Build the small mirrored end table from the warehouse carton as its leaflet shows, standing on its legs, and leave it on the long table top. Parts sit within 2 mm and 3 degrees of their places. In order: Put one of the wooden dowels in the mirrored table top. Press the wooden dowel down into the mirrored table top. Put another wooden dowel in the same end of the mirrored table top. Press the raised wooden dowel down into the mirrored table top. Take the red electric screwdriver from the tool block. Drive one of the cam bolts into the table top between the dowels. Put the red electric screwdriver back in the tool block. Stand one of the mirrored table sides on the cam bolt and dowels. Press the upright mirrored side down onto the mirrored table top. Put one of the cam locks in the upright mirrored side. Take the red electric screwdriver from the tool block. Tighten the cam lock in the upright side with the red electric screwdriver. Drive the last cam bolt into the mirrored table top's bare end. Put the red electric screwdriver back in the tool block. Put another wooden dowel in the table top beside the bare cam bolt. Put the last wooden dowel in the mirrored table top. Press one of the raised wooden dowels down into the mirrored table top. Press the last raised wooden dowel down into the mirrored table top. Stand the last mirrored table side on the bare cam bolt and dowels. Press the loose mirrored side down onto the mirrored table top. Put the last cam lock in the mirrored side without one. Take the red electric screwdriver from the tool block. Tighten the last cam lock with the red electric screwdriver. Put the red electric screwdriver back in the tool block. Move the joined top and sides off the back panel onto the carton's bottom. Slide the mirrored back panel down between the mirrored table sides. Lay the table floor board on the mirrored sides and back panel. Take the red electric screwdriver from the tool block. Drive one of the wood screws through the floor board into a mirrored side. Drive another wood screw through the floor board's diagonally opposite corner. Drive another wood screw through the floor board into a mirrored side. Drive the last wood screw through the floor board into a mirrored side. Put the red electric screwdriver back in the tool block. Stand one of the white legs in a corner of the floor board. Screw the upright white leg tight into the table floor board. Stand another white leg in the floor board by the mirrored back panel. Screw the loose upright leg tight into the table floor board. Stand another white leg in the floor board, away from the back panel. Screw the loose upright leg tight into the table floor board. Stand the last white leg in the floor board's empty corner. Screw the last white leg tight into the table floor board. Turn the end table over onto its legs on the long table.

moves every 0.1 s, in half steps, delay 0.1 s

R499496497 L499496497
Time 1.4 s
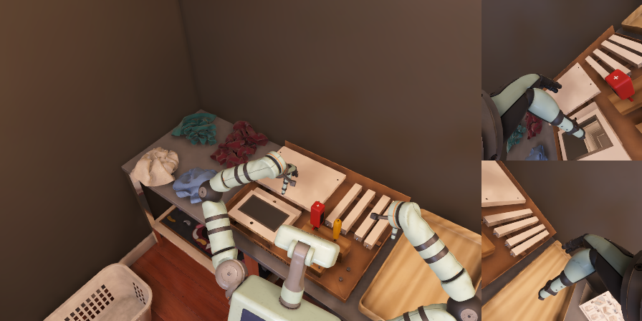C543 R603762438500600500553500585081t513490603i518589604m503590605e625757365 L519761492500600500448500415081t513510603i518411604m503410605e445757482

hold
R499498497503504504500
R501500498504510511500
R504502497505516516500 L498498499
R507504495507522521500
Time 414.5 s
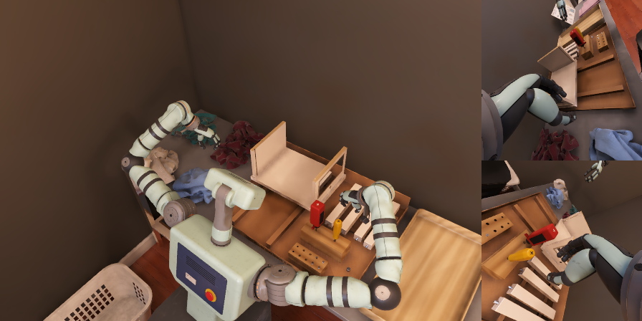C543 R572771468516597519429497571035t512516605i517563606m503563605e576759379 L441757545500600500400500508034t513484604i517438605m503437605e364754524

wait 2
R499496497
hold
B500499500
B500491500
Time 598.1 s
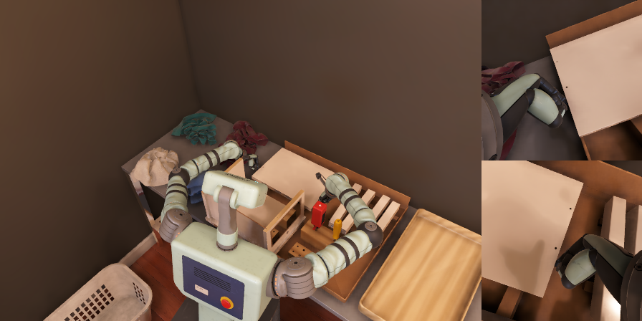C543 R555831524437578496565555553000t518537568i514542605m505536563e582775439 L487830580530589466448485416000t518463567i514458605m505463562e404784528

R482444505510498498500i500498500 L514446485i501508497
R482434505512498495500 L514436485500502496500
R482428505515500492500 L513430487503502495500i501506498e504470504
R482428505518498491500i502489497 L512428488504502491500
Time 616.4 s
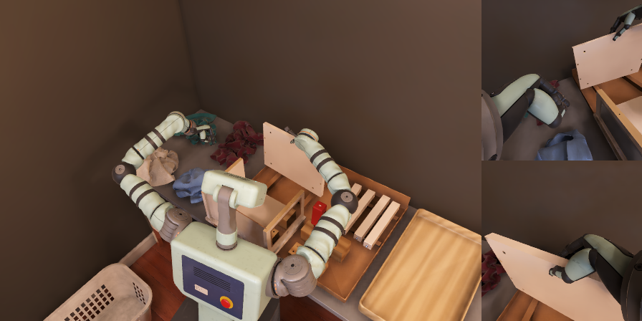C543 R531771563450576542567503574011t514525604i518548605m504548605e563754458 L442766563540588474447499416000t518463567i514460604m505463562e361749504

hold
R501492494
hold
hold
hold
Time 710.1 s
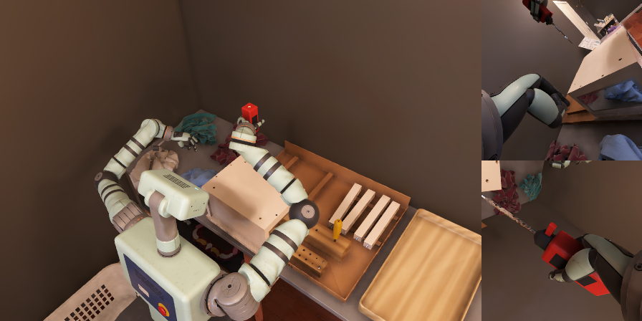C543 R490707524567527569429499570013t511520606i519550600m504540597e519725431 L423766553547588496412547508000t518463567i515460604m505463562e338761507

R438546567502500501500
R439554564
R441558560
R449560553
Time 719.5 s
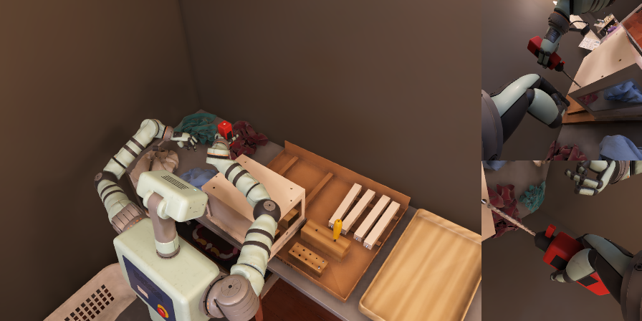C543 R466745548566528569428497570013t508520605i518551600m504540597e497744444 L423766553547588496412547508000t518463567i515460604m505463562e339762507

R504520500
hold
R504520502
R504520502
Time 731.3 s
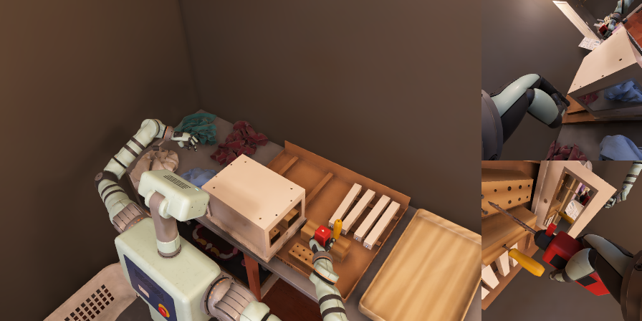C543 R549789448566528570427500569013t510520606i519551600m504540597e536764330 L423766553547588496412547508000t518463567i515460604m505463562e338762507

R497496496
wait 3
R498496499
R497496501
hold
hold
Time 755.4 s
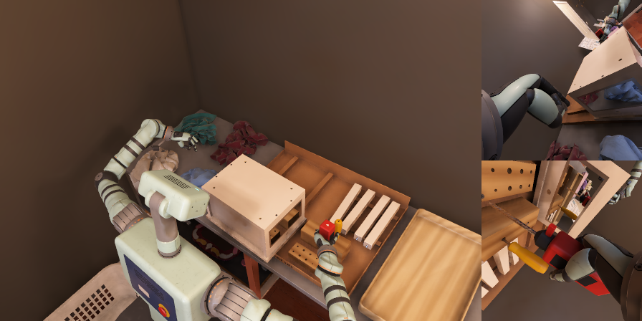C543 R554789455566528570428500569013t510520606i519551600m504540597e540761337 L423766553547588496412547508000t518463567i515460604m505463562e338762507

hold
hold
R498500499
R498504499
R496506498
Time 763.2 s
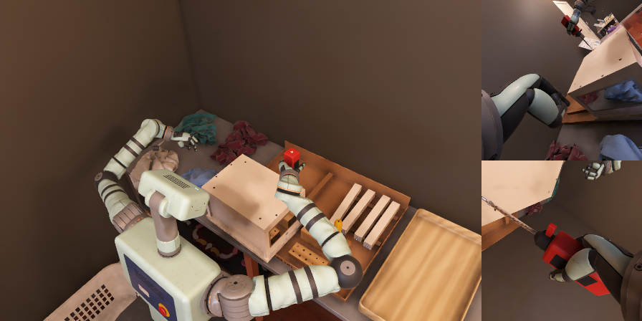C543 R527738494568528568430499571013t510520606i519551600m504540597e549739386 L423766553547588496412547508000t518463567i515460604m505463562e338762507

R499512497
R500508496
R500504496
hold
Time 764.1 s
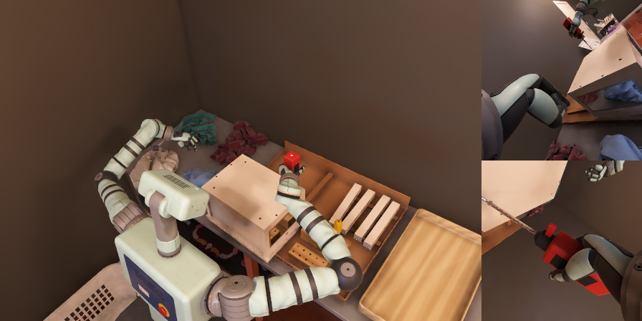C543 R527741494568528568430499571013t510520606i519551600m504540597e549742386 L423766553547588496412547508000t518463567i515460604m505463562e338762507

R500512496
R499518497
R501520498
R504520500
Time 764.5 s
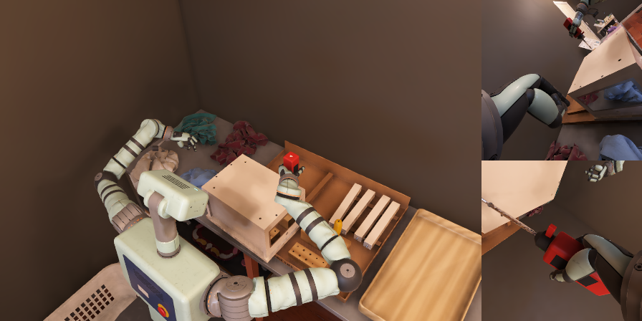C543 R526742493568528568430498571013t508520606i519551600m504540597e549742386 L422766553547588496412547508000t518463567i515460604m505463562e338762507

R508522502
hold
R506522501
hold
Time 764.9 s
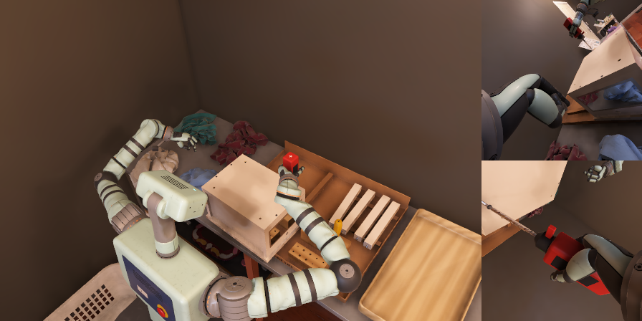C543 R526742493567529568430498571013t507520605i518551600m504540597e549742385 L423766553547588496412547508000t518463567i515460604m505463562e339762507

R504522500
hold
hold
R506522501
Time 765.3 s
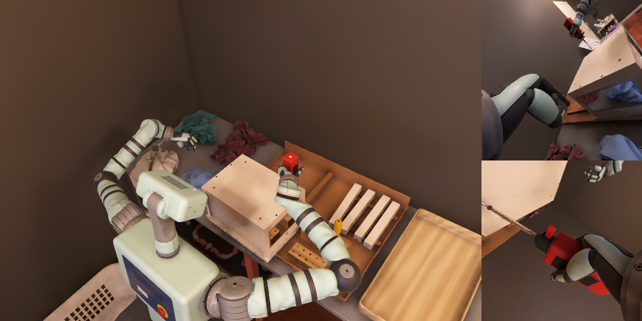C543 R526743493567530568429498571013t507520605i518551600m504540597e549743385 L423766553547588496412547508000t518463567i515460604m505463562e339762507

hold
hold
hold
R504522500
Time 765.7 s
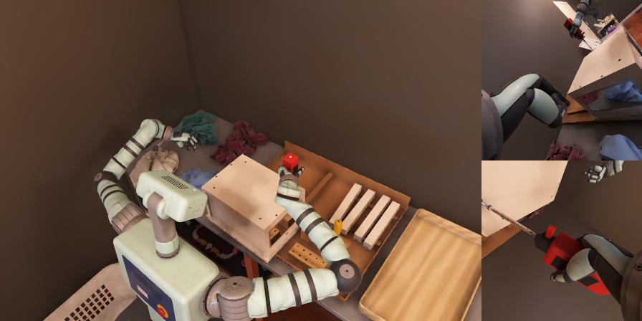C543 R526743494567530568429498571013t507520605i518551600m504540597e549743385 L423766553547588496412547508000t518463567i515460604m505463562e339762507

hold
hold
R507520499
R507520499
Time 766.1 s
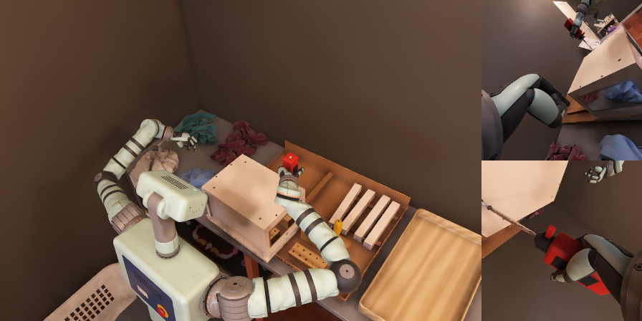C543 R526743494567530568429498571013t507520605i518551600m504540597e549743385 L423766553547588496412547508000t518463567i515460604m505463562e339762507

hold
R504522500
hold
hold
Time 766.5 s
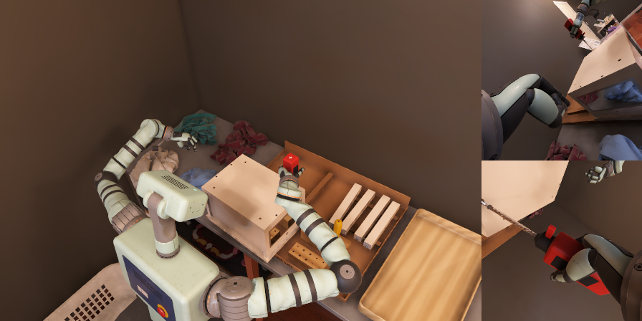C543 R526744494567529568429498571013t507520605i518551600m504540597e549743385 L423766553547588496412547508000t518463567i515460604m505463562e339762507

R507522499
hold
R504522500
R504522500
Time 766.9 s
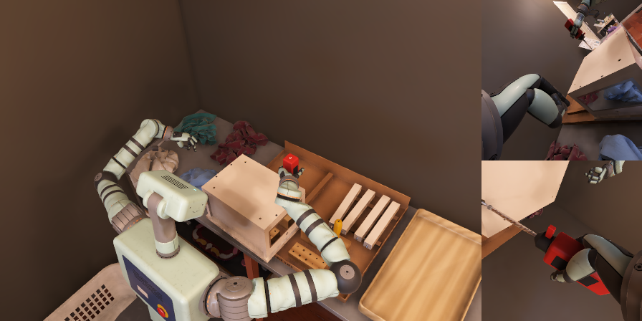C543 R526744493567529568429498570013t507520605i518551600m504540597e549744385 L423766553547588496412547508000t518463567i515460604m505463562e339762507

R507522499
R507524499
hold
hold
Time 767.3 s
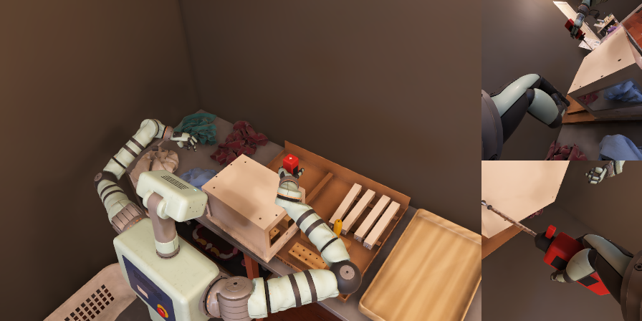C543 R526745493567529568429497570013t507520605i518551600m504540597e549744385 L423766553547588496412547508000t518463567i515460604m505463562e339762507

hold
R506522501
R506522501
hold
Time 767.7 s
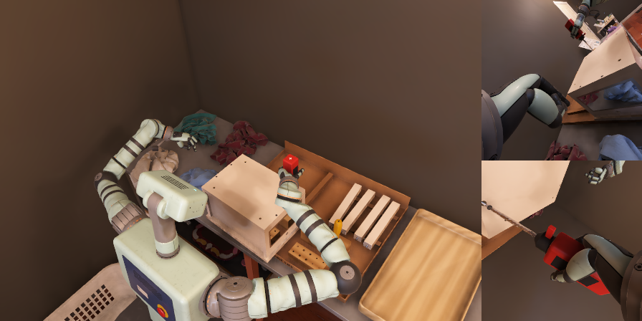C543 R526745494567529568429497570013t507520605i518551600m504540597e549744385 L423766553547588496412547508000t518463567i515460604m505463562e339762507

R507522499
R507522499
R504522500
R504522500
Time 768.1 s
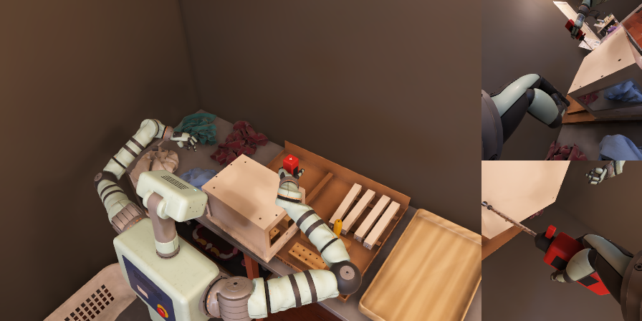C543 R526745493567530568429497570013t507520605i518551600m504540597e549744385 L423766553547588496412547508000t518463567i515460604m505463562e339762507

R506522501
R507522499
R507522499
R506524501
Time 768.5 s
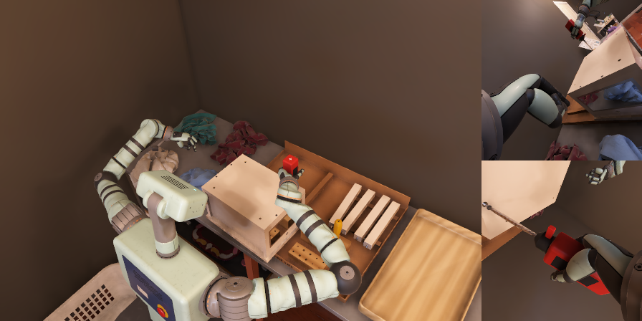C543 R526746493567530569429498570013t507520605i518551600m504540597e549745385 L423766553547588496412547508000t518463567i515460604m505463562e339762507

hold
hold
hold
R507522499
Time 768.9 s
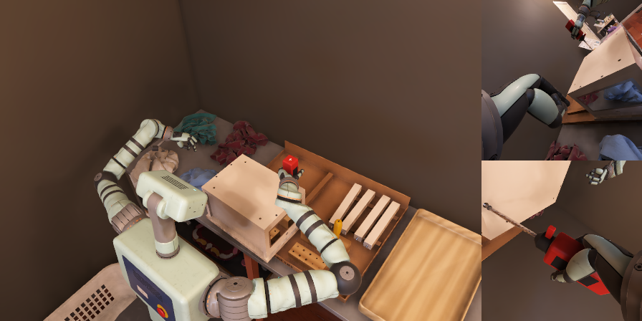C543 R526746494567530569429498570013t507520605i518551600m504540597e549745385 L422766553547588496412547508000t518463567i515460604m505463562e339762507

R507522499
hold
R506524501
hold
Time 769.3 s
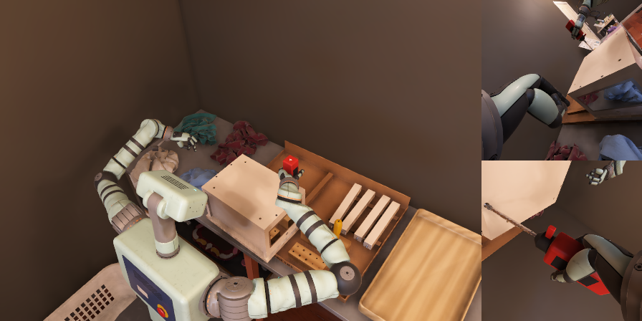C543 R526746494566529569429497570013t507520605i518551600m504540597e549745385 L423766553547588496412547508000t518463567i515460604m505463562e339762507

hold
hold
R507522499
R507524499
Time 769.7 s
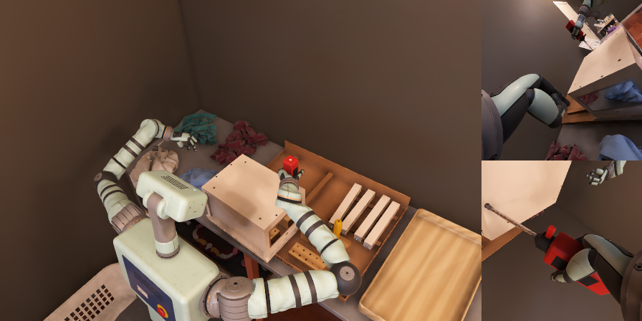C543 R526747494566530569429498570013t507520605i518551600m504540597e549745385 L423766553547588496412547508000t518463567i515460604m505463562e339762507

hold
hold
R506524501
hold
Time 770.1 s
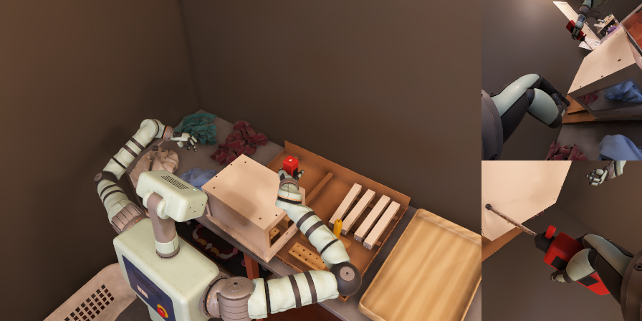C543 R526747494566529569429497570013t507520605i518551600m504540597e549746385 L422766553547588496412547508000t518463567i515460604m505463562e339762507

hold
R507524499
hold
hold
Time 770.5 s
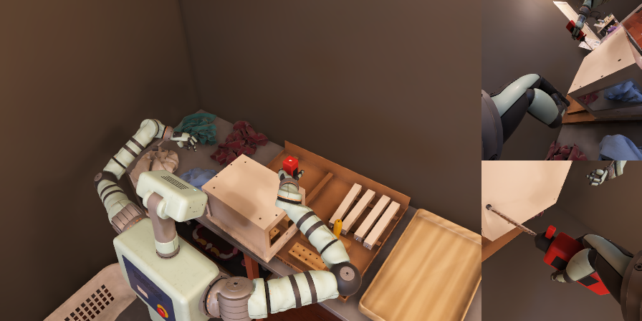C543 R526747494566529569429497570013t507521605i518551600m504540597e549746385 L423766553547588496412547508000t518463567i515460604m505463562e339762507

R506524501
hold
hold
R507524499
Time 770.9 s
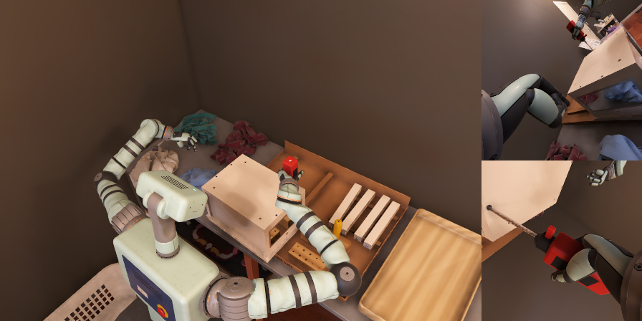C543 R526747494566529569429497570013t507521605i518551600m504540597e549746385 L423766553547588496412547508000t518463567i515460604m505463562e339762507

hold
hold
hold
R509524500
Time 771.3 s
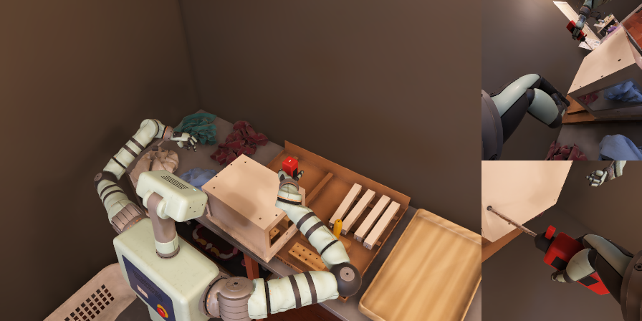C543 R526748493566529569428497569013t506521605i518551600m504541597e549746385 L422766553547588496412547508000t518463567i515460604m505463562e339762507

hold
hold
R509514500
R509504500
R507488499
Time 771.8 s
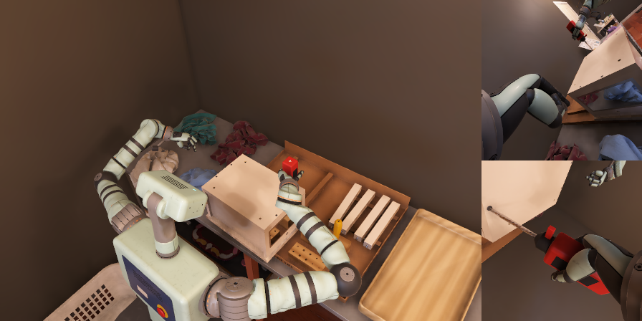C543 R526747494566530569428497569013t507521605i518551600m504541597e549746385 L423766553547588496412547508000t518463567i515460604m505463562e339762507

R502472496
R497460496
R496460494
R496474494
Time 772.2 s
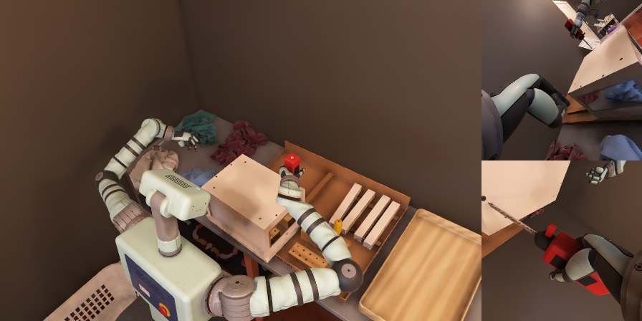C543 R527743494567529568429498571013t510520606i519551600m504540597e549743386 L423766553547588496412547508000t518463567i515460604m505463562e338761507

R500492496500502500500
R501498498
hold
hold
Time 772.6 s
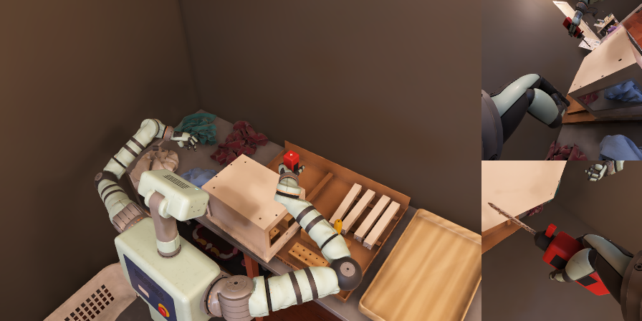C543 R527740494568528567430499572013t510520606i519551600m504540597e549741386 L423766553547588496412547508000t518463567i515460604m505463562e338761507

hold
hold
hold
hold
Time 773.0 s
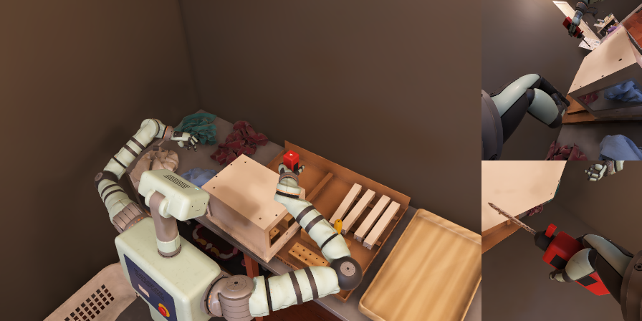C543 R527740494568528567430499572013t510520606i519551600m504540597e549741386 L423766553547588496412547508000t518463567i515460604m505463562e338761507

R501500498
hold
hold
hold
R513502491500498500500
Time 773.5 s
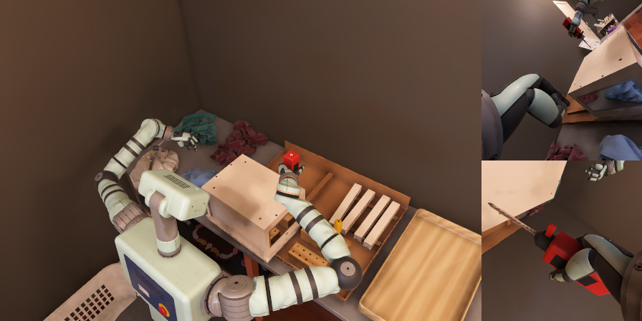C543 R527741494568528567430499572013t510520606i519551600m504540597e549741386 L423766553547588496412547508000t518463567i515460604m505463562e338761507

R529510487500496500500
R546530483499494502500
R559550480499494502500
R561568481500494500500
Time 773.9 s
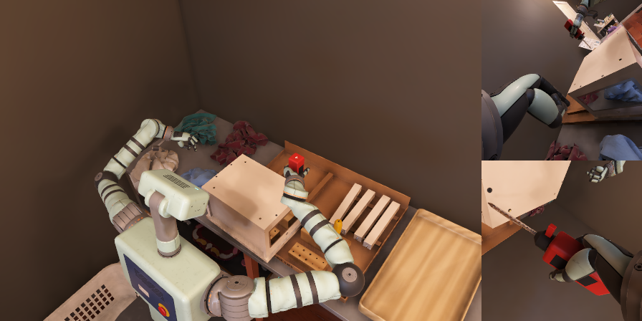C543 R534746492566529570428499569013t510520606i519551600m504540597e550744378 L423766553547588496412547508000t518463567i515460604m505463562e338761507

R556580481500494500500
R551588483500496500500
R543590486500496500500
R532584489
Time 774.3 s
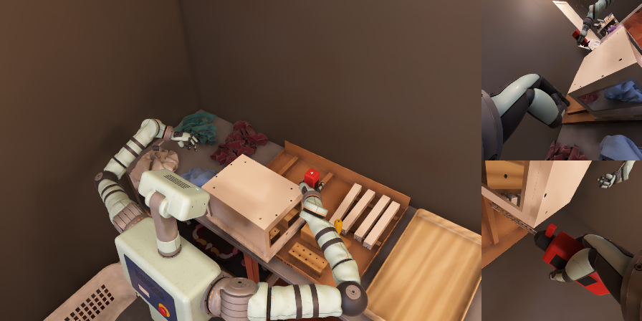C543 R545762489564528572425499567013t510520606i519551600m504540597e550751371 L423766553547588496412547508000t518463567i515460604m505463562e338762507

R522576491499498502500
R511560492
R503544495
R499528497
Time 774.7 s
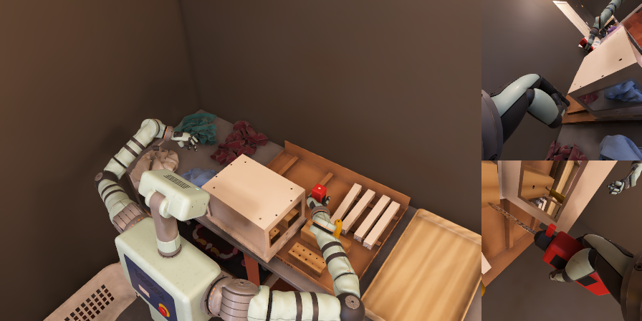C543 R551779488562529573424498565013t510520606i519551600m504540597e549761368 L423766553547588496412547508000t518463567i515460604m505463562e338762507

R499516497
R499504497
hold
hold
